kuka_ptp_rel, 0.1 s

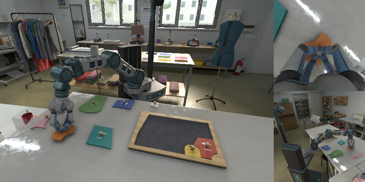R joints 60 14 45 54 -11 66 75, 324 -679 37, 14 -22 -97, -75 -66 4, 10, tips 0 -15 157, 15 0 157, 0 14 157, -15 0 156. Torso joints 580. Base. Camera 983 -678 516, -75 49 -45, 55 84 1

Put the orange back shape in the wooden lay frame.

PTP_REL {A1 -1.46, A2 0.49, A3 -2.88, A4 2.82, A5 0.62, A6 0.04, A7 0.36}
GRIP(0.0)
